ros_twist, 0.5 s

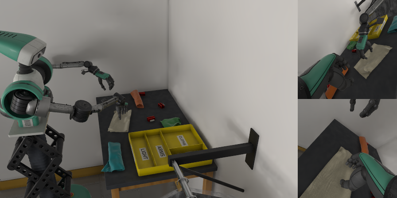R 512 179 50, 1 2 -100, 20 98 2, 50, tips 15 14 124, 21 79 126, 4 79 125, -12 80 122, -27 82 109. L 445 356 184, 21 -14 -97, -80 54 -26, 34, tips 15 -22 124, 21 -71 125, 4 -72 125, -13 -72 122, -28 -74 109. Base. Camera 407 -1528 1069, 16 87 -47, 98 -19 -3

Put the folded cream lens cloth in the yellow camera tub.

right_twist: {linear: {x: -0.006, y: -0.003, z: -0.049}, angular: {x: -0.01, y: 0.01, z: -0.02}}
right_gripper: {position: 0.050}
right_thumb: {thumb_x: 0.000, thumb_y: 0.000, thumb_z: 0.000}
right_index: {index_x: 0.000, index_y: 0.000, index_z: 0.000}
right_middle: {middle_x: 0.000, middle_y: 0.000, middle_z: 0.000}
right_ring: {ring_x: 0.000, ring_y: 0.000, ring_z: 0.000}
right_little: {little_x: 0.000, little_y: 0.000, little_z: 0.000}
left_twist: {linear: {x: 0.000, y: 0.000, z: 0.000}, angular: {x: 0.00, y: 0.00, z: 0.00}}
left_gripper: {position: 0.035}
left_thumb: {thumb_x: 0.000, thumb_y: 0.000, thumb_z: 0.000}
left_index: {index_x: 0.000, index_y: 0.000, index_z: 0.000}
left_middle: {middle_x: 0.000, middle_y: 0.000, middle_z: 0.000}
left_ring: {ring_x: 0.000, ring_y: 0.000, ring_z: 0.000}
left_little: {little_x: 0.000, little_y: 0.000, little_z: 0.000}
cmd_vel: {linear: {x: 0.000, y: 0.000}, angular: {z: 0.000}}
